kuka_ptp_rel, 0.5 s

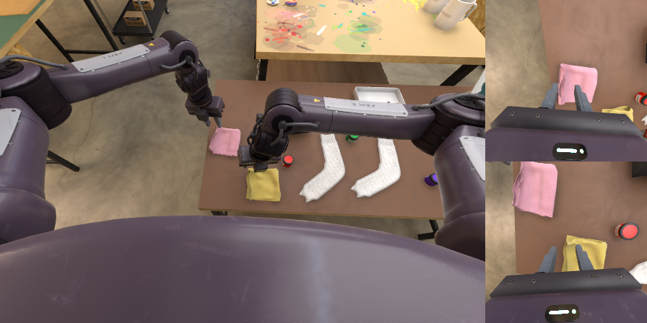R joints 73 27 -93 111 -75 -27 159, 399 -14 86, 19 15 -97, 19 -97 -11, 37. L joints 80 32 -93 78 -71 -3 -54, 554 129 86, 6 -14 -99, -17 -98 13, 32. Torso joints 747. Base. Camera 119 4 657, 45 2 -89, 5 -100 0

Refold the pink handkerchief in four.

R: PTP_REL {A1 2.83, A2 9.88, A3 -7.30, A4 6.73, A5 1.46, A6 3.83, A7 2.66}
R: GRIP(40.0)
L: PTP_REL {A1 -1.03, A2 -2.15, A3 -2.12, A4 -0.49, A5 -1.26, A6 -2.86, A7 2.32}
L: GRIP(35.3)
SET_torso({t1 -0.9})
